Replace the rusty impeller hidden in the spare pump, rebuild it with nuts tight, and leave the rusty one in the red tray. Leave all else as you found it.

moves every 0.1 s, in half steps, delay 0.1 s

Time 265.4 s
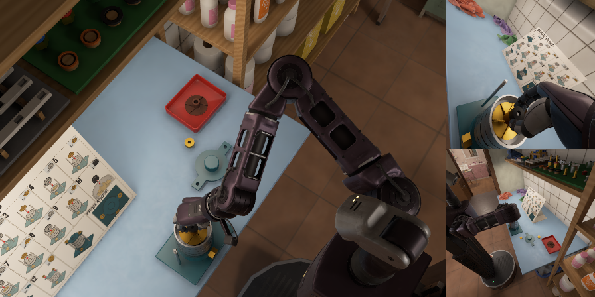C566 R482787324500600499401500513019t513523604i520554606m506554605r491536547l482535543e532717379

R502502496503598500500e441422378
R502500496503560500500
Re488482468
hold
hold
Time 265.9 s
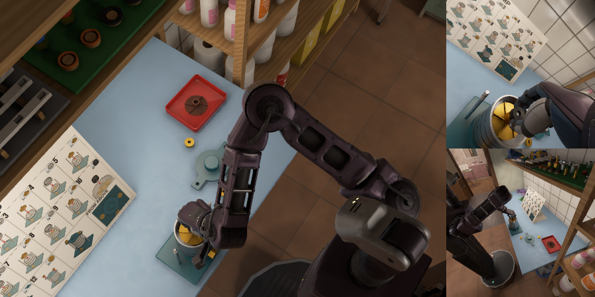C566 R482787324500600500429500570019t513523604i520554606m505554605r491536547l482535543e520704358

R502500496500498500500t502510498m500496498e502494496
R502500496500490500500t501504499i499496499m500498499e506486497
R500500497500454500500t500499500i500501500m500501500e522484521
R502500496499416499500t500497500i500503500m500502500e541502563
R502498496500396500500t500496500i500504500m500504500e555518588
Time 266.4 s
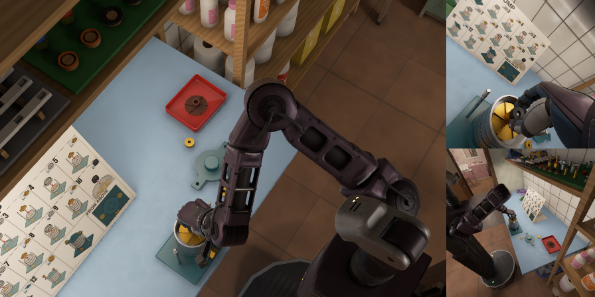C566 R482787324500600500420500561020t513522604i520555606m505555605r491536547l482535543e522701359

R501500499500392500500t500496500i500504500m500503500
R500500500500392500500t500498500i500502500m500502500e555496552
R500498497500392500500i500503500m500502500r500500502l500500502
R500498497500392500500r500499503l500499503e517444474
R497498497499398501500i500501499m501501500r500499506l500498505
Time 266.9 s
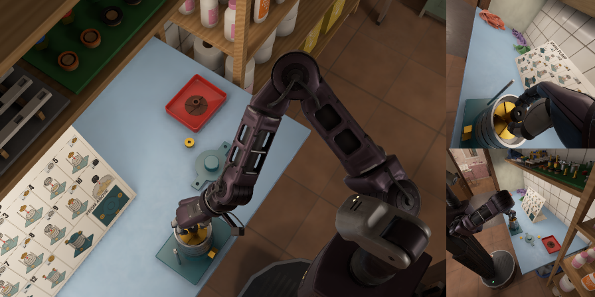C566 R482787324501600501404501471029t513518604i520560606m505559605r491536547l482535543e535701374

R496496498499416501500r500499505e477444427
R497494500499440501500r500500503l500500503e481478458
R501498501500450497500r500500502l501500501e486502488
R501500501501454499500l501500501
R500502500500444500500l501500501e483520499
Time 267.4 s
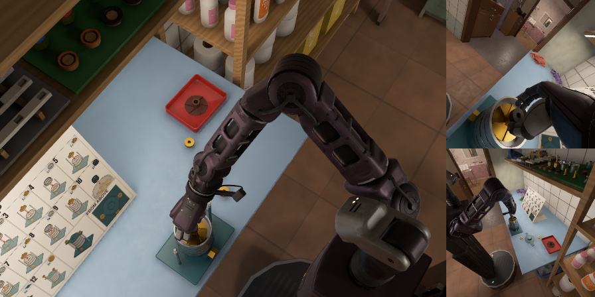C566 R482786323500600500445499417030t513518604i520561605m505560605r492535554l482533548e531692362

R500500494500420500500r500500501l500500501e478542512
R499500496500402500500l500500501e472564523
R500500500501394499500r500499501e466580522
R499500501501412499500e470574514
R500500500501452499500
